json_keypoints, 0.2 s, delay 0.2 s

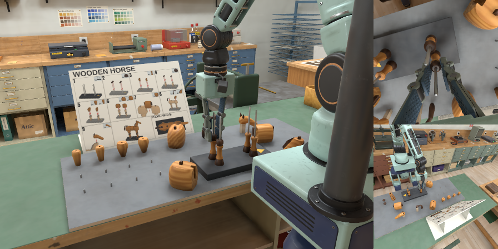R 407 82 116, 2 1 -100, 0 100 1, 21. Base. Camera -340 495 479, 85 -37 -37, -41 -91 -2
{"arm": {"points": [404.2, 81.6, 236.0, 406.8, 61.9, 115.9, 406.6, 102.8, 116.1]}, "base": [0.0, 0.0, 0.000]}

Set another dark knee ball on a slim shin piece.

{"arm": {"points": [404.0, 81.6, 235.4, 406.6, 54.9, 115.2, 406.5, 110.0, 115.6]}, "base": [0.1, 0.0, 0.000]}
